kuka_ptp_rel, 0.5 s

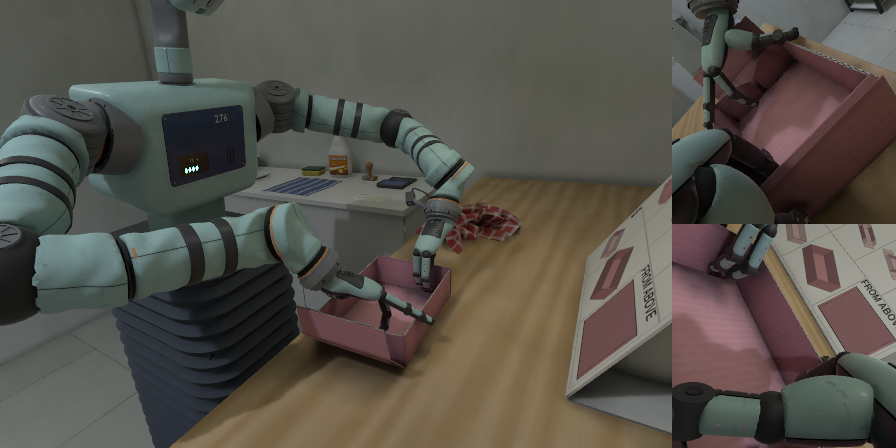R joints 64 51 -71 114 51 -68 77, 492 -79 23, 8 2 -100, 87 49 8, 81, tips 82 -19 65, 18 56 105, 5 130 85. L joints 68 51 -68 88 119 -60 -31, 509 107 23, 0 0 -100, -7 100 0, 8, tips 13 -32 102, 17 -52 104, 3 -53 104. Torso joints 230. Base. Camera 746 -498 376, -54 77 -34, 83 55 -8

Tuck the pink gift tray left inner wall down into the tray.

L: PTP_REL {A1 0.01, A2 0.00, A3 -0.02, A4 0.05, A5 -0.04, A6 0.02, A7 0.06}
L: GRIP(0.0)
L: SET_thumb({thumb_x 0.7, thumb_y -5.9, thumb_z -1.4})
L: SET_index({index_x 0.4, index_y 3.5, index_z -0.6})
L: SET_middle({middle_x 0.0, middle_y 1.6, middle_z -0.5})
